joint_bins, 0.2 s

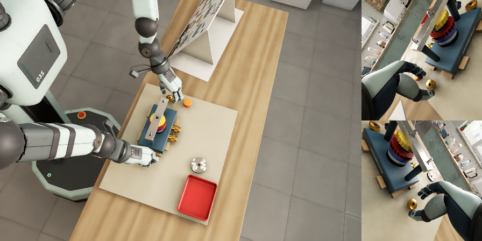R joints 133 18 24 126 17 23 -23, 465 -123 46, -1 0 -100, 94 34 -1, 40, tips 12 13 105, 20 65 105, 5 66 105, -9 34 55. L joints 129 28 31 125 24 24 -29, 469 132 45, 0 -1 -100, -94 34 0, 39, tips 13 -14 104, 20 -64 105, 5 -65 105, -9 -34 55. Torso joints 700. Base. Camera 624 -368 936, -9 42 -90, 95 31 5

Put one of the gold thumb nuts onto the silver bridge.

127 128 128 128 128 129 128 124 128 129 128 128 128 128 128 128 128 128 128 128 128 128 128 128 128 128 127 122 128 128 128 128 128 128 128 128 128 128 128 128 128 128 128 128
